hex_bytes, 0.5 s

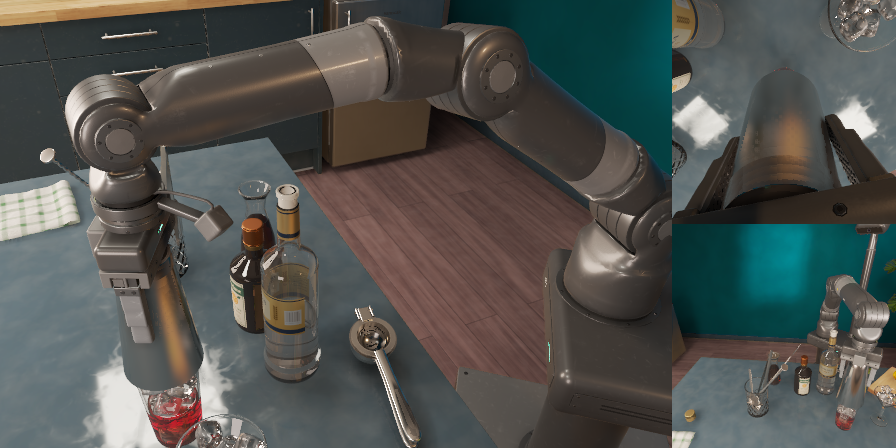R -195 455 473, 0 100 0, 0 0 -100, 76. Camera 689, 1 58 81, 100 -2 0

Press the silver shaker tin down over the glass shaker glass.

8077FF8EE8047FD56C720
